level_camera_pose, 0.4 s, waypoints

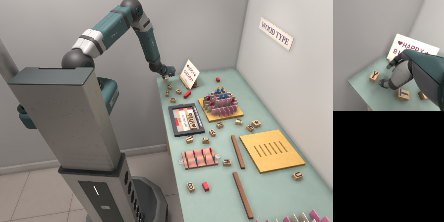R -32 770 1232, -17 88 45, 91 -3 41, 25, tips 15 19 124, 16 75 125, 6 43 74. Base. Camera 824, -4 66 75, 100 5 0
R492692558483588545591497541025t500500500i500500500m500500500 B500500500

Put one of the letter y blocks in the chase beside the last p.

R490692560483587546591496541025t500501500
